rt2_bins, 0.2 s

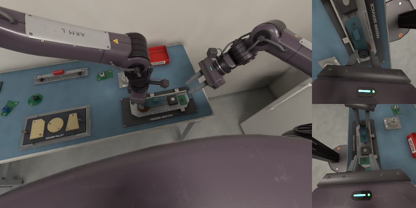R 410 -232 121, 1 69 -73, 100 -2 0, 32. L 416 -31 69, 0 0 -100, -92 40 0, 37. Base. Head -14 62. Camera 118 -18 615, 45 -11 -89, -24 -97 0

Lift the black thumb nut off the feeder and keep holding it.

0 128 128 128 128 128 128 180 128 128 128 128 128 45 170 128 128 128 128 128
